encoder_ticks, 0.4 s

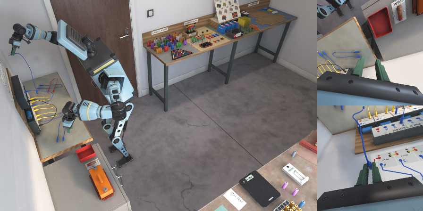R joints 130 56 -76 78 83 -92 21, 585 -429 486, 56 0 -83, 0 100 0, 11. L joints 127 81 -105 120 95 -78 1, 416 377 233, 20 -16 -97, 61 79 0, 30. Torso joints 475. Base. Camera 435 1616 1432, -37 -63 -68, -85 52 -2
3524,2687,1178,2935,2993,997,2286,11,3492,2971,858,3408,3130,1163,2056,30,475,0,0,2048

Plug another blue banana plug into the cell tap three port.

3407,2791,1177,3068,2970,1100,2320,0,3493,2971,859,3408,3131,1163,2055,30,475,0,0,2048
